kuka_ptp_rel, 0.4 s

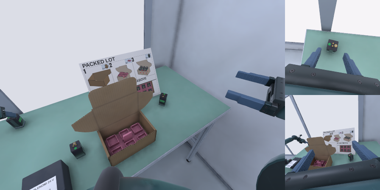R joints -15 25 59 136 -73 75 -34, 334 -338 356, 79 61 -7, 61 -79 1, 110. L joints 35 54 -26 72 -130 58 13, 596 519 112, 59 12 -80, 20 -98 0, 64. Torso joints 486. Base. Camera 111 -18 571, 73 -16 -67, -21 -98 0

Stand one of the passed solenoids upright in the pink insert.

L: PTP_REL {A1 5.70, A2 -6.58, A3 -2.30, A4 -13.96, A5 0.76, A6 -4.86, A7 -9.30}
